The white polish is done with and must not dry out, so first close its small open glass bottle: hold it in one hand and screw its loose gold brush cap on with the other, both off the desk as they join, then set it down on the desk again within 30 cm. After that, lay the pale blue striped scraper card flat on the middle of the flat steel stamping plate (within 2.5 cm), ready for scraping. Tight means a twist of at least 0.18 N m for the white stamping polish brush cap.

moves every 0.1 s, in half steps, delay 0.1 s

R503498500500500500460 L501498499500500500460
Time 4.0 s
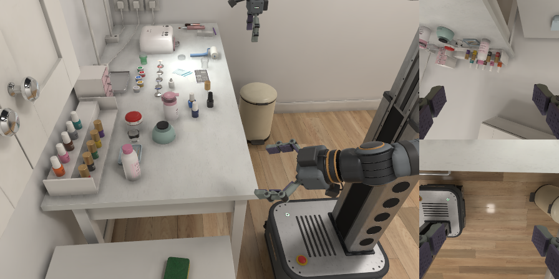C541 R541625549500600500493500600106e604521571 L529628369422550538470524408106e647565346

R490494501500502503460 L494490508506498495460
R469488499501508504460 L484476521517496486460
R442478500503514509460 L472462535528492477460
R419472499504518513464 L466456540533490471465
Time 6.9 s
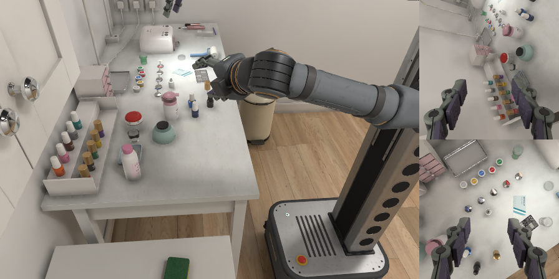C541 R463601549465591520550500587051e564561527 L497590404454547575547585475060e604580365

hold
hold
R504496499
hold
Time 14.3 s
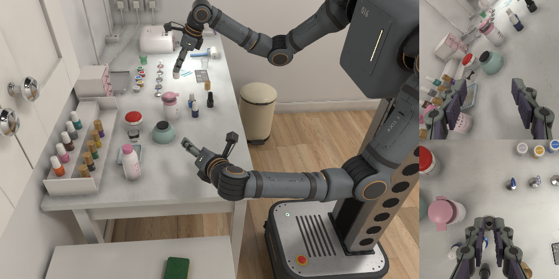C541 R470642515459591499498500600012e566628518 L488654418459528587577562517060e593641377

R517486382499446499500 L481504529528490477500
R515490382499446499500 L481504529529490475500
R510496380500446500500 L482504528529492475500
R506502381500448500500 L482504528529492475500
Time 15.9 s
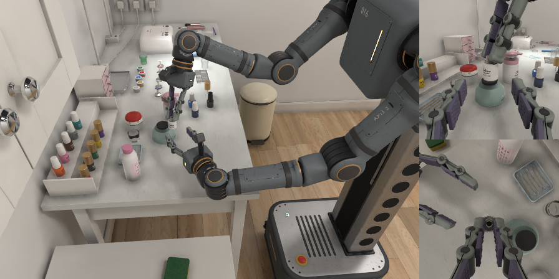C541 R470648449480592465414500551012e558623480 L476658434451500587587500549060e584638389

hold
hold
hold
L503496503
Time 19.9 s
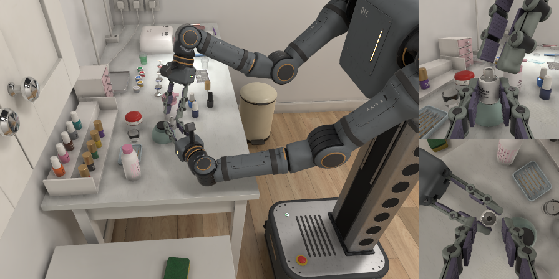C541 R472643452479591465415500553037e559624482 L470658446451499587587499549024e576633395

R522490567494544497500
R521504568494548497500
R519512564494550497500
R519512564493550496500
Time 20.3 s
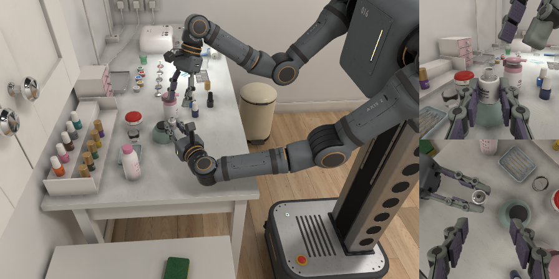C541 R475641463472590468430503572056e563629488 L470658447451499587587499549024e575633395

R519514564493550496500
R519512564493550496500
R519514567496550496500
R521514566496550496500
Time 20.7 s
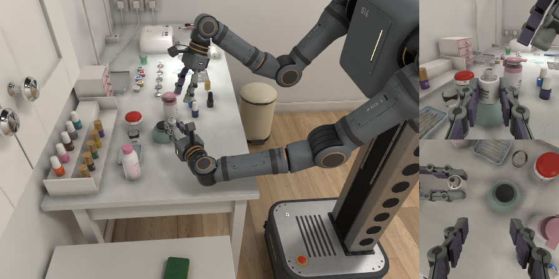C541 R478643473465590473453508588056e568634495 L470658447451499587587499549024e575633395

R519514564496550493500
R519512564496550493500
R519512564495550491500
R519512564495550491500
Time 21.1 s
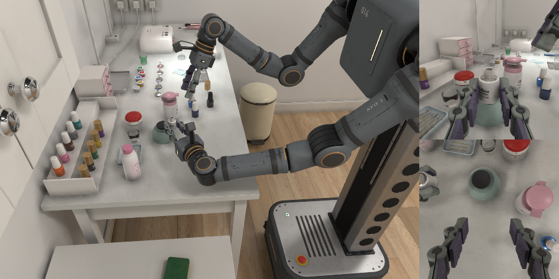C541 R481646484462591481480512597056e572636501 L470658447451499587587499549024e575633395

R519514564496550490500
R519514564496548490500
R521514563496548487500
R521512563496548487500
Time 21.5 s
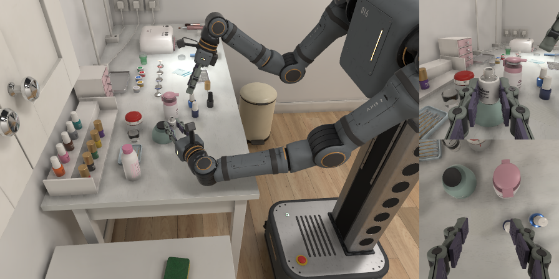C541 R483648494463592489508515599056e575637509 L470658447451500587587499549024e575633395

R521512563496548484500
R520512561496548484500
R521512560496548484500
R521512560496548484500
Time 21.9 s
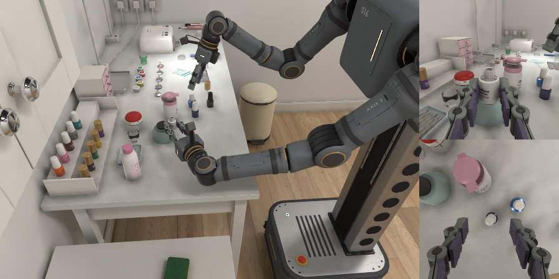C541 R486651504469595496535516592056e575635516 L470658447451500587587499549024e575633395

R521512560496548482500
R521512560495546480500
R520510559495546480500
R520512559496546482500
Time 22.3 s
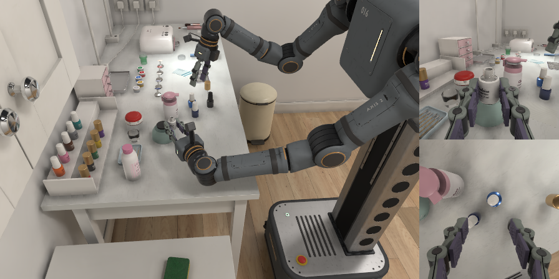C541 R489653514478598500559513579056e575633522 L470658447451500587587499549024e575633395

R521512560496548482500
R522512559496546482500
R522512559495546480500
R522516564493546481500
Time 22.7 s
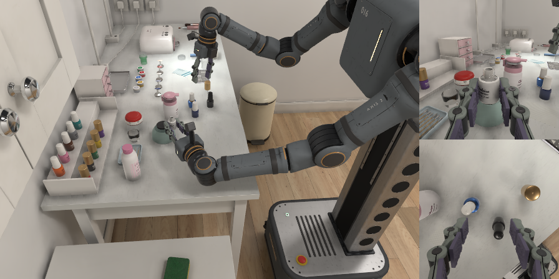C541 R492655524489599502579507561056e574630528 L470658447451500587587499549024e575633395

R523524571495544483500
R525530573498534486500
R524534566499522493500
R518528549500510497500
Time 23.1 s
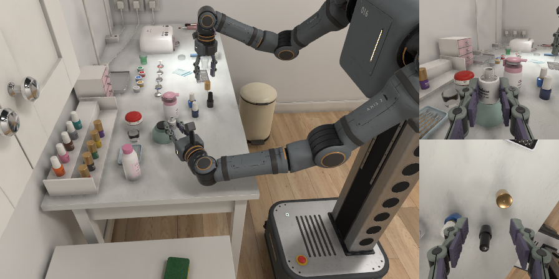C541 R496660535499600500591501541056e575626535 L470658447451500587587499549024e575633395

R513516529
hold
hold
R501498499
